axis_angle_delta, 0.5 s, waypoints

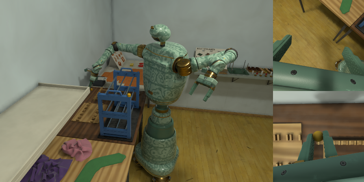R 461 -512 152, 30 -24 -92, -55 -84 4, 20. L 243 526 442, 63 0 -78, -18 -97 -15, 110. Base. Camera 1157 1158 1004, -53 -71 -46, -81 59 2

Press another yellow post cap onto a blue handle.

right position: 5.1 17.1 9.1; rotation: 0.12 0.13 0.98 25.1; gripper: 0.0
left position: 0.0 0.0 0.0
base: 0.0 0.0 0.0
